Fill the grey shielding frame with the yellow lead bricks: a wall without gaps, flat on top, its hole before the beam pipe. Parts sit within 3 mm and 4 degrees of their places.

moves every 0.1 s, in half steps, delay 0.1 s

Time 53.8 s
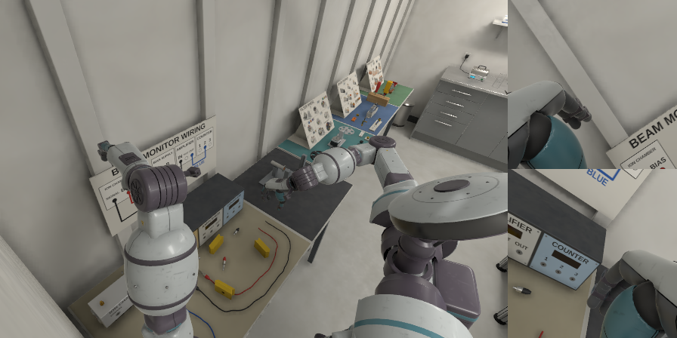C539 R539727466502600502429500571052t521522653i530594654m506594654e659671508 L428624385461585535563552443119t521514652i530370654m506370654e478690296

R420496404500506500500e338582488
R419498406500506500500e335572475
R419494406500506500500e338560465
R420498404500506500500e343546456
R418494403500506500500e344502457
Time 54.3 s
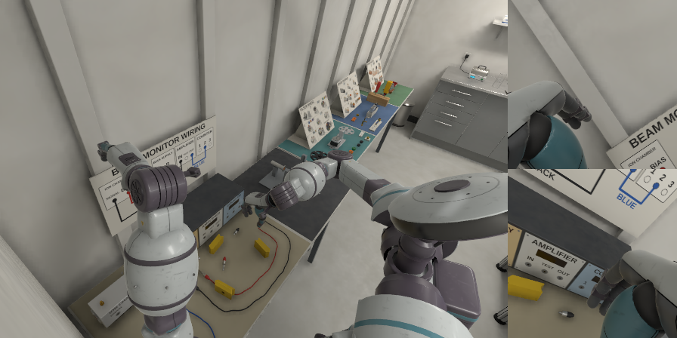C539 R517726440502600501434501575052t521522653i530594654m506594654e616691503 L428625385461585535563552443119t521514652i530370654m506370654e478690296

R418494403500506500500e349452461
R420492404499506502500e355420460
R420494404499506502500e362406453
R421494405499506502500e368398442
R421490405499506502500e376390431
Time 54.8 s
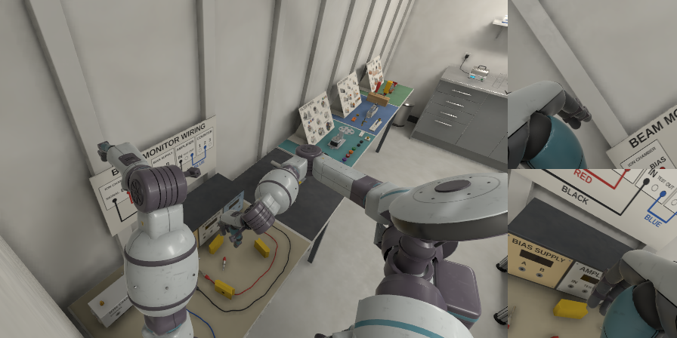C539 R495725413501600501438500579052t521522653i530594654m506594654e575679491 L428624385461585535563552443119t521514652i530370654m506370654e478690296

R421492405497506500500e385386420
R420492404499506502500e395386407
R420492404499506502500e405400397
R421492405499506502500e419436396
R416502412499504502500e429482401
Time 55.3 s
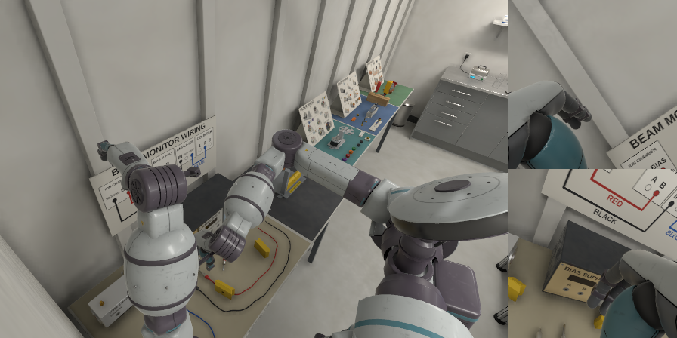C539 R473723387501600501444500583052t521522653i530594654m506594654e544649467 L428624385461585535563552443119t521514652i530370654m506370654e478690296

R409512421499504502500e439512406
R407538450499504502500e452532421
R406560479499504502500e466542439
R413578512e481558465
R425586536e495570486
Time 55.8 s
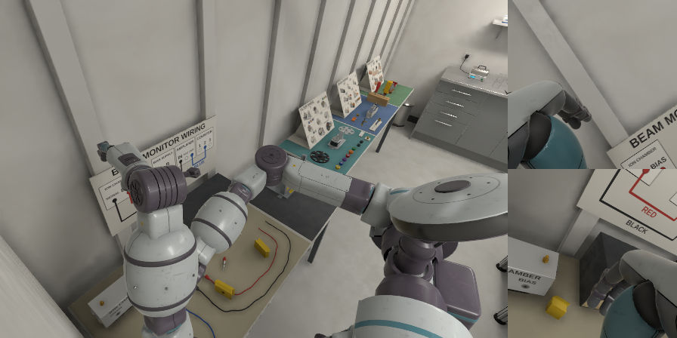C539 R448732373502600501448500585052t521522653i530594654m506594654e528651442 L428624385461585535563552443119t521514652i530370654m506370654e478690296

R435586549499500504500e501564496
R441580548e502552494
R457566537e502540494
R472544524e502526497
R488522513
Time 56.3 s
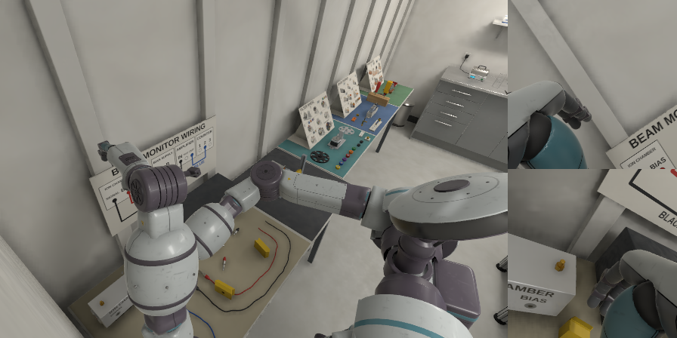C539 R433752383501600501448500585052t521522653i530594654m506594654e526666437 L428624385461585535563552443119t521514652i530370654m506370654e478690296

R500512507
hold
hold
hold
hold
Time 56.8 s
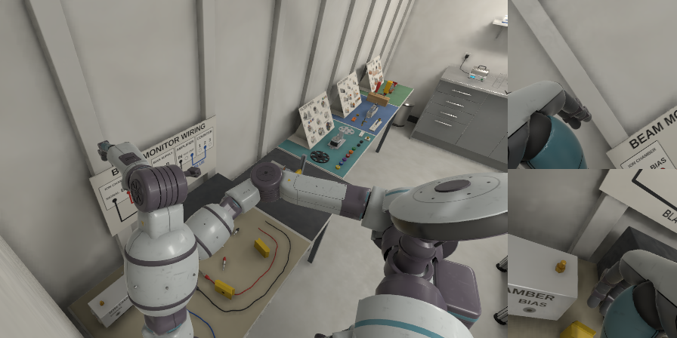C539 R432754384500600501448500585052t521522653i530594654m506594654e527667437 L428624385461585535563552443119t521514652i530370654m506370654e478690296

R500502500
R500502500
hold
hold
R500512503t500501500i500499500m500499500
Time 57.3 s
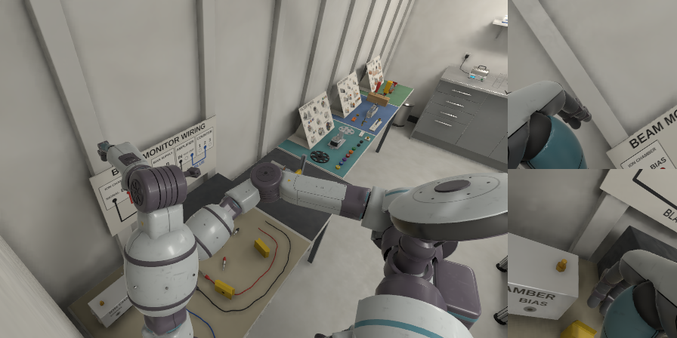C539 R432754384500600501448499585052t521522653i530594654m506594654e527668437 L428624385461585535563552443119t521514652i530370654m506370654e478690296

R501526506t500505500i500495500m500495500
R502538507498502499500t500508500i500492500m500492500
R502542507t500511500i500490500m500489500
R502540504t500510500i500489500m500489500
R500532500t500510500i500489500m500489500e499512494
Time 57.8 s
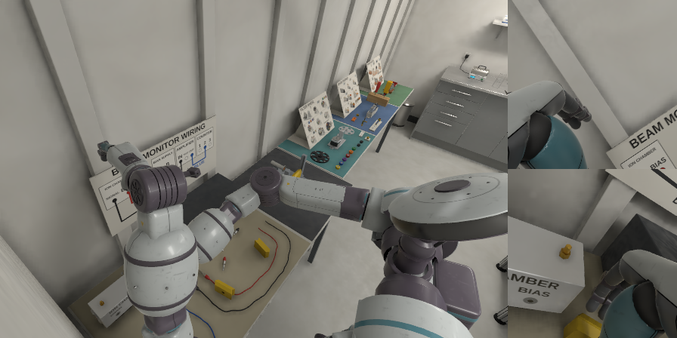C539 R432763386501600500448500586034t521530653i530585655m506585655e527673437 L428624385461585535563552443119t521514652i530370654m506370654e478690296

R500520497t500509500i500489500m500489500
R501510498t500509500i500495500m500495500
R501506498t501504498i500496498m500498498
Rt502518494i500488495m500494496
Rt504530488i499479492m500489495
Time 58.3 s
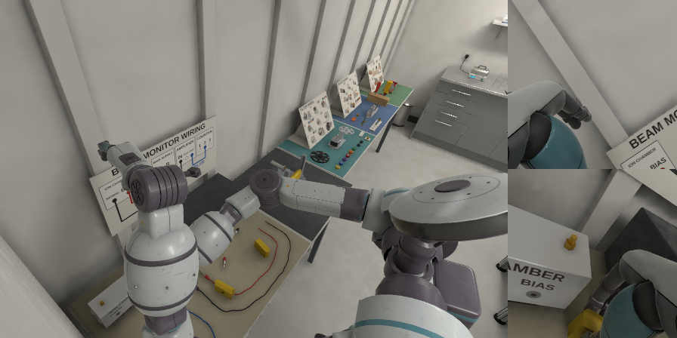C539 R432766386500600500448500586021t521537653i530578655m506578655e527674436 L428624385461585535563552443119t521514652i530370654m506370654e478690296

Rt504533487i499478491m501488495
Rt504533487i499476491m501487495
Rm501487495
R500500500
R500486500t504533487
R500466500500498500500
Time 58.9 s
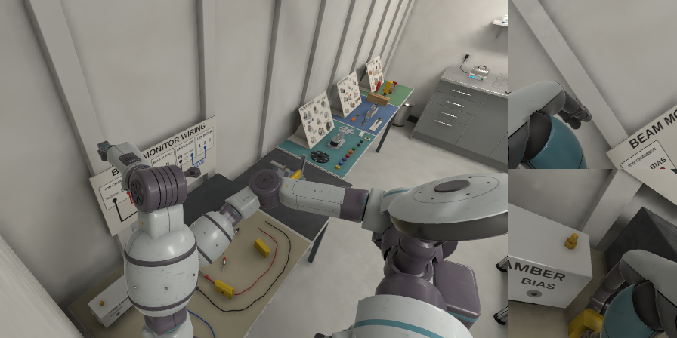C539 R432766386500600500448500586018t521538653i529577654m506578654e527675436 L428624385461585535563552443119t521514652i530370654m506370654e478690296

R500436500500488500500
R501412498500476500500e511442536
R503394502499464502500e517426548
R505384504500456500500e525422559
R513390512500452500500e534428571
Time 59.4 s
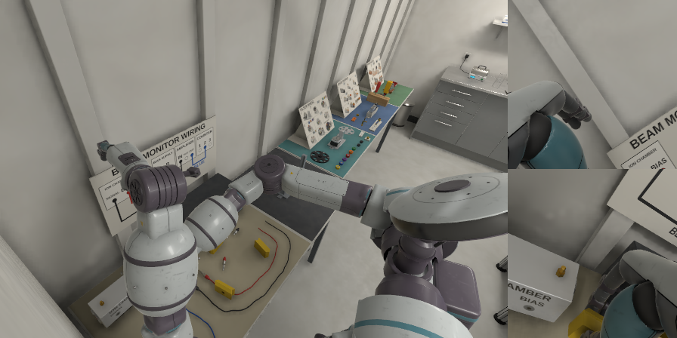C539 R432746386499600500431499573018t521538653i529577654m506577654e529663444 L428624385461585535563553443119t521514652i530370654m506370654e478690296

R526406522498450499500e547438583
R544428541498448499500e565452597
R562450557500448500500e582464607
R582476574498448499500e600480616
R594492584498448499500e616490618
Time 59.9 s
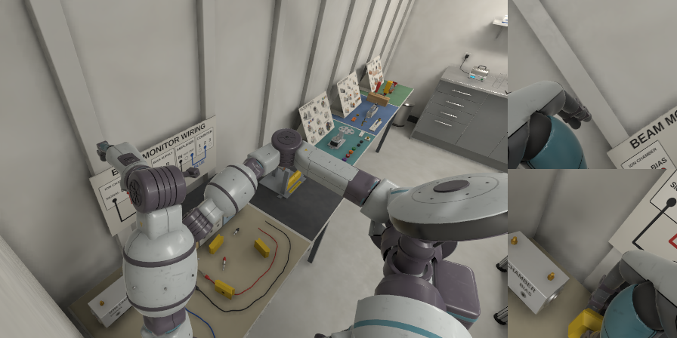C539 R443727395499600501405499533018t521538653i529577654m506577654e544648467 L428624385461585535563552443119t521514652i530370654m506370654e478690296

R598500589498448499500e628494612
R598502589498448499500e633494599
R598502589497450498500e636494588
R599502588497450498500e634492574
R596504583498450499500e626492558
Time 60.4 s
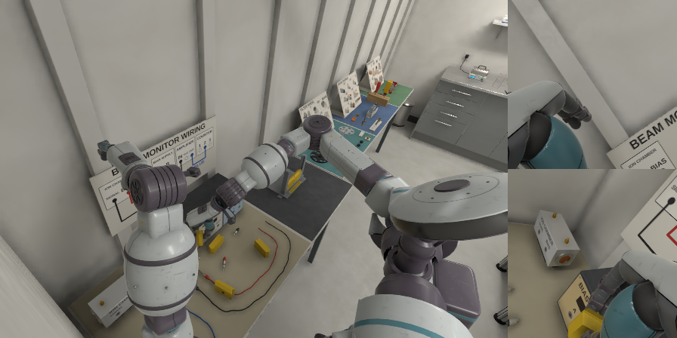C539 R469727419499600501401499485018t521538653i529577654m506577654e577646495 L428624385461585535563553443119t521514652i530370654m506370654e478690296

R588502579498454499500e613480543
R585500577500456497500e605484534
R584504574498456496500e598506529
R582502574498456496500e595512524
R580502576500458497500e590516518
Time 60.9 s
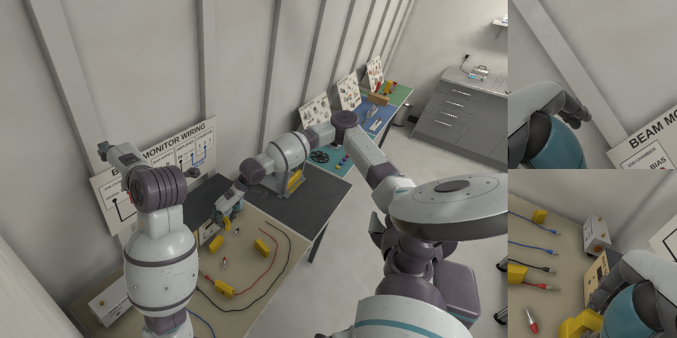C539 R491728438499600500415499448018t521538653i529577654m506577654e608644507 L428624385461585535563552443119t521514652i530370654m506370654e478690296

R582502574498458499500e583522513
R588504579500454497500e578526509
R596504585500450497500e578526506
R598502589500448497500e570520503
R598504589500448497500e560514500
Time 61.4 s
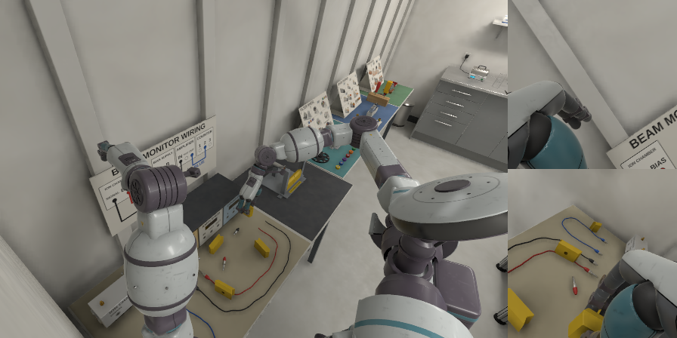C539 R514729459499600500444499417018t521538653i529577654m506577654e632650511 L428624385461585535563552443119t521514652i530370654m506370654e478690296

R596504588501448496500e551510499
R599502588501448496500e542506497
R599502588501448496500e540504497
R599504588501448496500e532502497
R598504587502448494500e530502497
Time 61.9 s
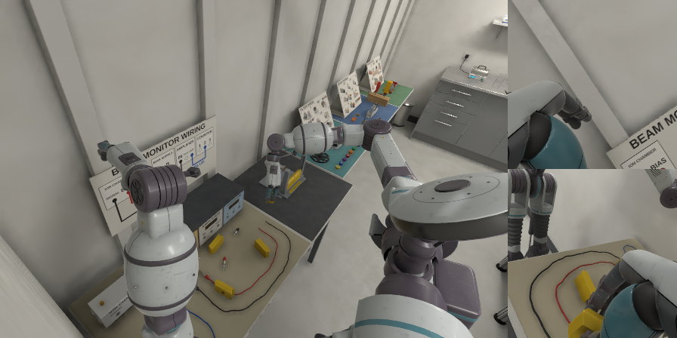C539 R543731485498600499495499400018t521538653i529577654m506577654e648653511 L428624385461585535563552443119t521514652i530370654m506370654e478690296

R596500588502448494500e528500496
R599504588502448494500e528502496
R599502588502448497500e532502494
R599504588502448497500e532502494
R598502587504450495500e533500493
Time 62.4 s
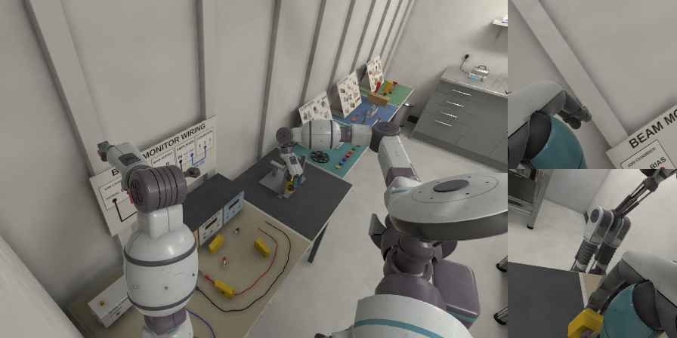C539 R570732509499600499543500410018t521538653i529577654m506577654e658654509 L428624385461585535563552443119t521514652i530370654m506370654e478690296

R588502582502452494500
R571500579501456496500
R541502579504466495500
R508502576504474495500
R473502575502480497500
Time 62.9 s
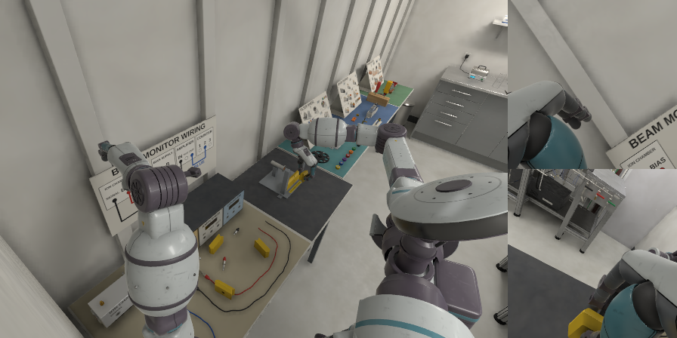C539 R587733532500600499574499432018t521538653i529577654m506577654e664654508 L428624385461585535563552443119t521514652i530370654m506370654e478690296

R454504573502484497500e422492514
R449508557504488498500
R455514536
R468530506503496500500
R475538483
